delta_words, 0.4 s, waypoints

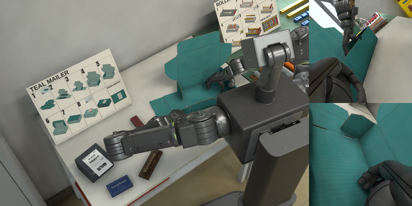R 238 1367 1240, 0 100 0, -92 0 40, 57, tips 13 4 105, 17 74 106, 3 74 106, -11 74 102, -23 76 91. L 64 1365 1035, 24 93 29, -58 38 -72, 0, tips 14 -35 90, 16 -42 91, 5 -38 54, -8 -35 48, -18 -35 44. Base. Camera 1391, -4 76 65, 100 5 0

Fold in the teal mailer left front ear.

R near 1 close 1t500500500i500499500m500499500r500500500l500499500 L away 4 ccw 1t504480485i504518484m500500500r500500500l500500500 B500500500
